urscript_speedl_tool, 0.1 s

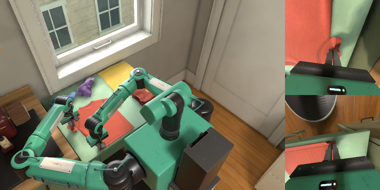R -235 1138 646, 0 100 0, -76 0 -65, 5. L -420 1137 787, 1 100 0, -77 0 -64, 4. Base. Camera 1912, 0 74 67, 100 -1 0

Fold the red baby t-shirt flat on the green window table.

speedl(in_tool([0.000, 0.000, 0.000, 0.00, 0.00, 0.00]), a=5) # right
rq_move(242) # right
speedl(in_tool([0.000, 0.000, 0.000, 0.00, 0.00, 0.00]), a=5) # left
rq_move(243) # left
set_base([0.000, 0.000, 0.00])
